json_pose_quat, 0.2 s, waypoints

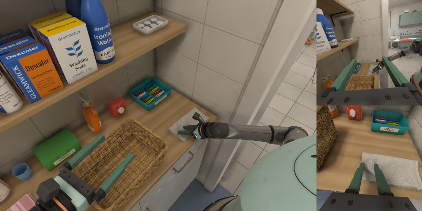R 459 -305 922, 74 2 -67, 3 -100 1, 30. L 388 96 1314, 19 -98 -7, -98 -18 -4, 80. Camera 141 200 1725, 48 -49 -73, -72 -69 -1
{"right": {"position": [0.459, -0.305, 0.922], "rotation": [0.004, -0.914, -0.016, -0.407], "gripper": 0.030}, "left": {"position": [0.388, 0.096, 1.314], "rotation": [0.424, 0.554, -0.478, 0.534], "gripper": 0.080}}

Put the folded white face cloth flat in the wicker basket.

{"right": {"position": [0.460, -0.308, 0.938], "rotation": [0.000, -0.923, -0.008, -0.386], "gripper": 0.034}}
